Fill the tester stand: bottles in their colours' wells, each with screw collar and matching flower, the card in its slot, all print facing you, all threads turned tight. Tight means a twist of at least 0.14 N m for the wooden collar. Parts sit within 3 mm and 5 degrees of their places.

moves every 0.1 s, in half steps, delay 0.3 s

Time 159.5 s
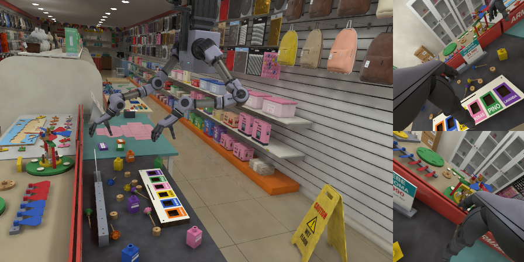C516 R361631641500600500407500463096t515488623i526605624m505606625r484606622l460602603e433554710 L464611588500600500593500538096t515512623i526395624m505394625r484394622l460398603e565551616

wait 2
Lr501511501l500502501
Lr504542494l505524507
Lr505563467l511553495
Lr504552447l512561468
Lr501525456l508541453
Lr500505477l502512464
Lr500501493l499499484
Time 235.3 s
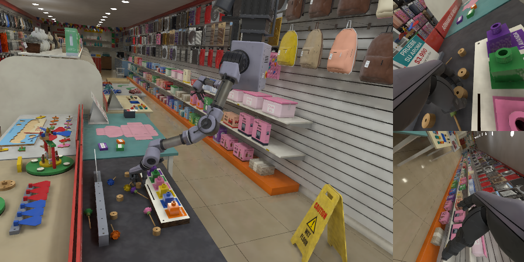C516 R523601849550582528473484595096t515488623i526605624m505606625r484606622l460602603e567552758 L436673571500600499582499443026t515475624i522435625m505433625r488459558l473462553e522581559

L521458547500430502500t501491498i500503499m500506498r500498499l500499499
L524458551500418502500t501492498m500505498
L525458556500412502500
L526458560500404502500
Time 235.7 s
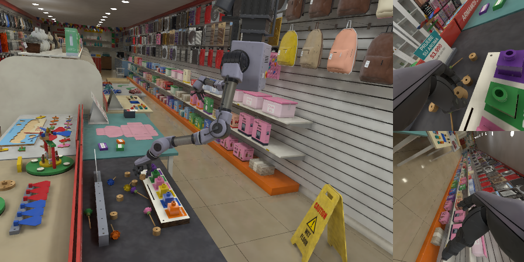C516 R523601849550582528473484595096t515488623i526605624m505606625r484606622l460602603e567552758 L439663578501600499598499480026t515475624i522435625m505433625r488458556l472461551e536585561

L529462565500394500500t500489497i500504499m500506498
L529470565498396500500t500486497i500505499m500507498
L528472563498400500500m500508497
L523480549498424500500t501485497i500506499
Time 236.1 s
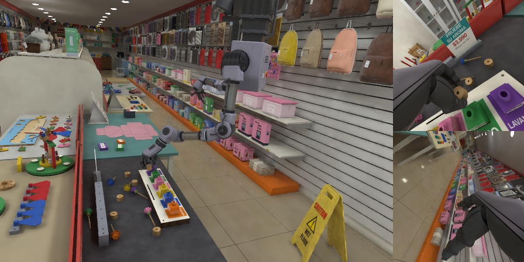C516 R523601850550582528473484595096t515488623i526605624m505606625r484606622l460602603e567552758 L445654590500600500589500546026t515475624i522435625m505433625r488457556l472460551e545590579

L515488533498448500500t501486497
L508496517499474498500t501488497
Lt501489498i500504499m500507498
Lt501491498i500503499m500506498
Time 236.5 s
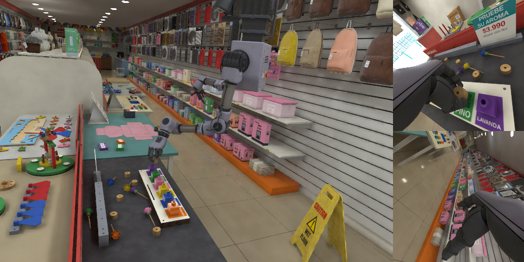C516 R523601850550582528473484595096t515488623i526605624m505606625r484606622l460602603e567552758 L451648602499600500543501590026t515475624i522435625m505433625r488457556l472460551e541589601

L500500500t501492498m500505498
Lt501493498i500502499 B500500501
B503496509
Lt500490498i500503499m500506498 B510488525
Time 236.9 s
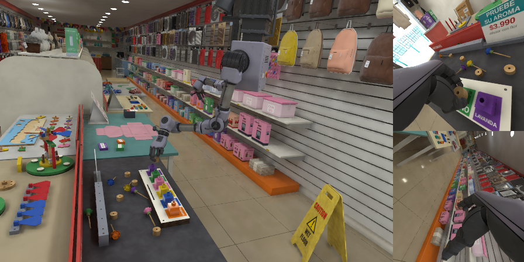C516 R523601849550582528473484595096t515488623i526605624m505606625r484606622l460602603e567552758 L452648603500600499537501593026t515475624i522435625m505433625r488457556l472460551e539588604

Lt501486497i500506499m500508498 B517479543
Lt501482495i499507498m500509496 B522474556
Lm500510496 B524472560
Lt501484496 B523473558
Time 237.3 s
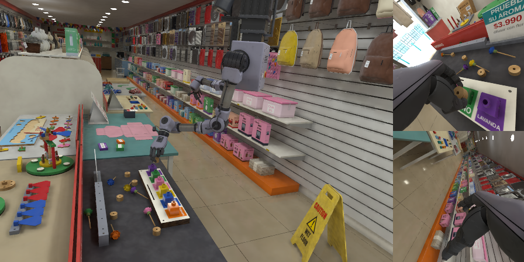C516 R512601850549582530469484594096t515488623i526605624m505606625r484606622l460602603e562552761 L452648601500600499532501595026t515475624i522435625m505433625r488457556l472460551e539588605

Lm500509497 B520477549
B513485533
B505494514
Lt500485497
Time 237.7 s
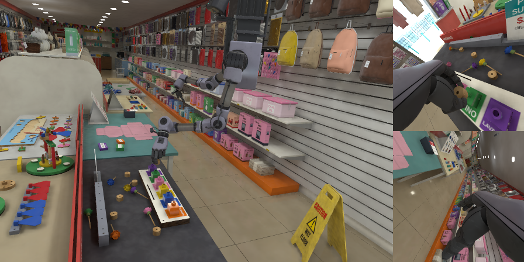C516 R470601850543582539453484587096t515488623i526605624m505606625r484606622l460602603e536552770 L455648594500600500515500599025t515475624i522435625m505434625r488457556l472460551e540588613

Li500506499
Lt501486497
Li500505499
Lt501488497i500504499m500507498
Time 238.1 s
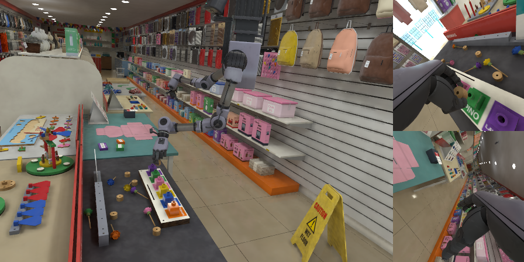C516 R461601849542582540450484585096t515488623i526605624m505606625r484606622l460602603e526552773 L456648592501600499511500599025t515475624i522436625m505434625r488457556l472460551e539588616

Lt501490498m500506498
Lt500492498i500503499
Lt500493498m500506498
Li500502499m500505498r500501501l500500501
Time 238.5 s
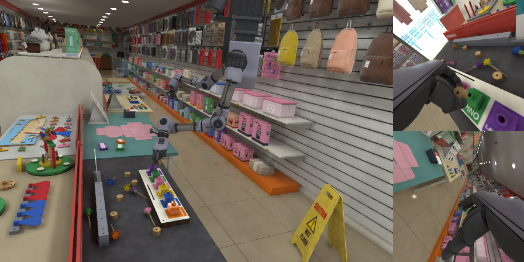C516 R461601849541582540450484585096t515488623i526605624m505606625r484606622l460602603e527552772 L456648592501600499511501599026t515475624i522435625m505433625r488457556l472460551e540588616

L500500500500498500500t501492498m500506498
L500500500500486500500t501488497i500504499m500507497
L499502498500468500500t501484497i500506499m500509497
L497504497500442500500t501482496i500507499m500510497l500500499
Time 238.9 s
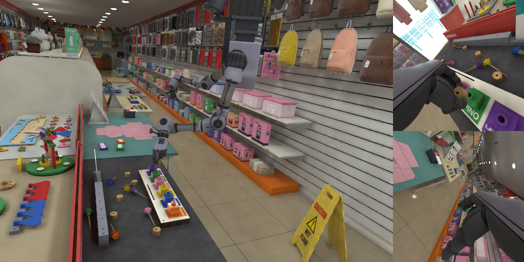C516 R461601849541582540450484585096t515488623i526605624m505606625r484606622l460602603e527552772 L456648592500600499511501599027t515476624i522435625m505433625r488457556l472460551e540588616

L497506497500420500500i500507498r500499499
L495506497500406500500t501485496m500509497
L495506495500402500500t501488497i500505498m500508497
L498508493500408498500t500491498i500504499m500507497
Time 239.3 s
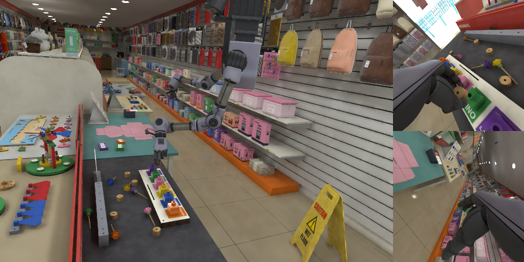C516 R461601849541582540450484585096t515488623i526605624m505606625r484606622l460602603e527552772 L456649592500600500479500598025t515474624i522435625m505433626r488458557l472460551e533587616

L499512496500422498500t500492498i500503499
L499516498500450498500i500503500m500506498
L499518498500474500500t500490498
L500512500500490500500t501488497i500504499m500507497
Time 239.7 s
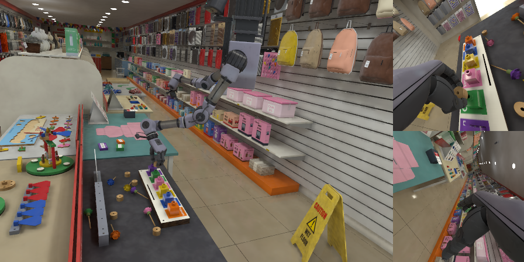C516 R461601849541582540450484585096t515488623i526605624m505606625r484606622l460602603e527552772 L455651591500600500422500563026t515475624i522435625m505434625r488457556l472460551e514581613

L502506500
Lt501489498m500507498
Lm500507498
Lt501487497m500508497
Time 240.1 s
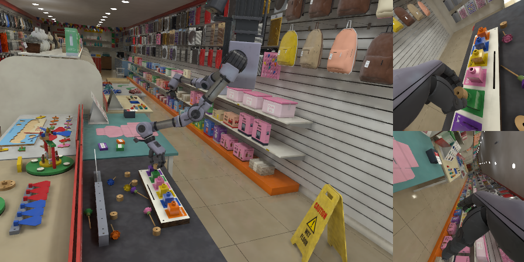C516 R461601849541582540450484585096t515488623i526605624m505606625r484606622l460602603e527552772 L455654591500600499412501547026t515475624i522436625m505434625r488457556l472460551e507577611

Lm500508497
L500502500498500501500t501489497
L503506503484500513500
L509512506472500522500
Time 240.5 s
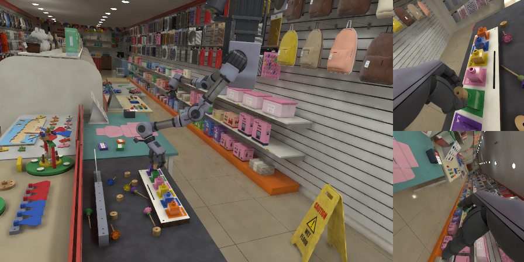C516 R461601849541582540450484585096t515488623i526605624m505606625r484606622l460602603e527552772 L455654591501600499412501547026t515475624i522436625m505434625r488457556l472460551e507577611

L510514509472500520500t500488497
L503510503480500515500t500486497i500505499m500508497
L495504497t501485497m500509497
L495502495
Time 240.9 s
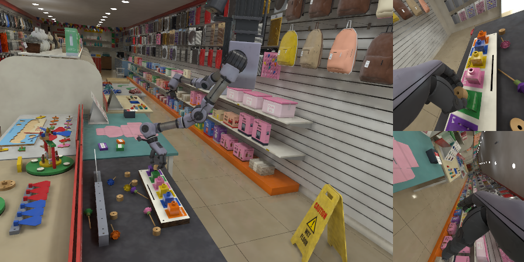C516 R461601849541582540450484585096t515488623i526605624m505606625r484606622l460602603e527552772 L456656591491599486412498547026t515475624i522436625m505434625r488457556l472460551e511579613

L494502492507502496500t501486497
L495504495515500489500t501487497m500508497
L496504493521500483500t501489498i500504499
L495502495523500481500t501490498m500507498
